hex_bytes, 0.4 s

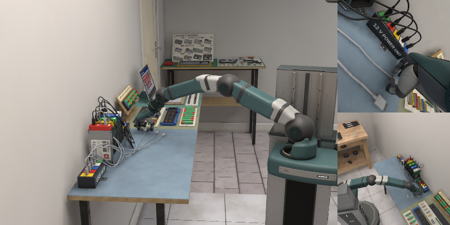R -137 675 1920, 7 97 23, -96 0 29, 7, tips 17 31 107, 18 63 108, 6 43 74. Base. Camera 681, -1 29 96, 100 2 0

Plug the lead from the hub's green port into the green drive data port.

81E7F586A800800800ED6800800800800800800800800800800800800
